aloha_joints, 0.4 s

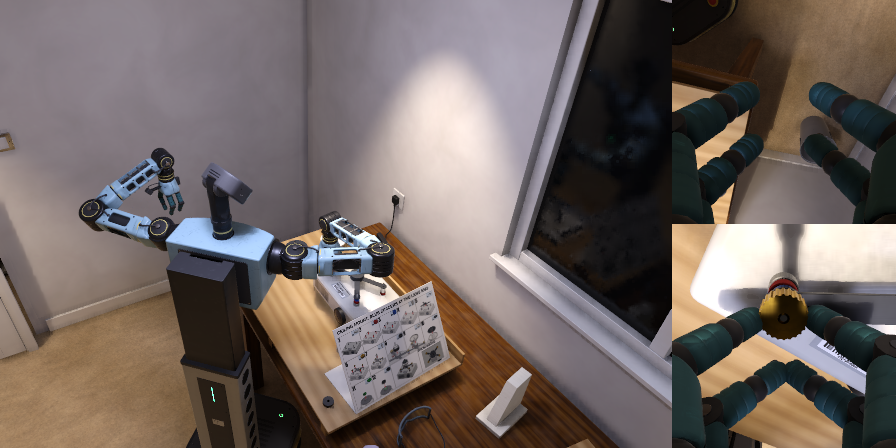R joints 92 76 -100 130 85 -83 154, 364 -269 231, -1 0 -100, -17 -99 0, 21, tips 18 -18 131, 19 19 132, -19 7 127, -19 -5 127. L joints 116 92 -89 125 -75 112 96, 330 372 400, 0 0 -100, 49 87 0, 28, tips 19 22 131, 19 -22 131, -19 -21 131, -19 21 131. Torso joints 764. Base. Camera -1129 -682 1607, 77 20 -60, 27 -96 3
[2.020, 1.613, -1.561, 2.181, -1.313, 1.952, 1.672, 0.25, 0.019, 0.022, 0.131, 0.019, -0.022, 0.131, -0.019, -0.021, 0.131, -0.019, 0.021, 0.131, 1.600, 1.328, -1.749, 2.262, 1.484, -1.456, 2.681, 0.19, 0.018, -0.018, 0.131, 0.019, 0.019, 0.132, -0.019, 0.007, 0.127, -0.019, -0.005, 0.127, 0.764, 0.000, 0.000, 0.000]

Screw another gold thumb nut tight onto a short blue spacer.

[2.021, 1.614, -1.561, 2.183, -1.313, 1.953, 1.672, 0.25, 0.019, 0.022, 0.131, 0.019, -0.022, 0.131, -0.019, -0.022, 0.131, -0.019, 0.021, 0.130, 1.624, 1.331, -1.724, 2.269, 1.511, -1.484, 2.672, 0.36, 0.019, -0.031, 0.131, 0.019, 0.030, 0.131, -0.019, 0.023, 0.130, -0.019, -0.023, 0.129, 0.764, 0.000, 0.000, 0.001]
